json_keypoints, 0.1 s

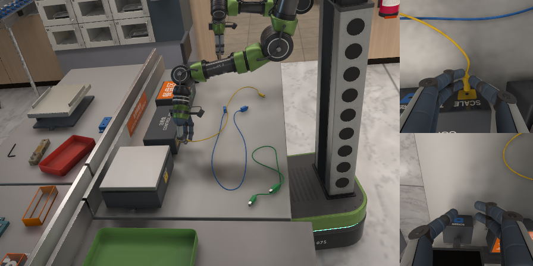R 357 -295 153, 8 0 -100, 1 100 0, 29, tips 0 -24 145, 12 23 146, -12 23 146. L 534 254 47, 0 0 -100, 33 94 0, 5, tips 0 12 144, 12 -11 146, -12 -10 146. Base. Camera 400 1439 866, 6 -83 -56, -99 3 -14
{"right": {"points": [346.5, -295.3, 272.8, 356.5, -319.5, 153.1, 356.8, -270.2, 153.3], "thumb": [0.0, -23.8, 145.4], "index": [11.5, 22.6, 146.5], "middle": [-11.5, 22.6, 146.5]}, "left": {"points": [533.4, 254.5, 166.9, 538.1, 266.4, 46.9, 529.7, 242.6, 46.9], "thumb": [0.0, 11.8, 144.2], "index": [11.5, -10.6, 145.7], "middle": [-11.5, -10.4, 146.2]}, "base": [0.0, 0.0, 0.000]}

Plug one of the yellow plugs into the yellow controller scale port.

{"right": {"points": [346.6, -295.4, 272.7, 356.6, -319.8, 153.0, 356.8, -269.9, 153.3], "thumb": [0.0, -24.0, 145.4], "index": [11.5, 22.9, 147.0], "middle": [-11.5, 22.9, 147.0]}, "left": {"points": [539.2, 253.4, 167.0, 543.3, 262.8, 47.0, 536.6, 244.0, 47.0], "thumb": [0.0, -0.2, 139.3], "index": [11.5, -0.9, 141.9], "middle": [-11.5, -0.8, 142.7]}, "base": [0.2, 0.0, 0.000]}
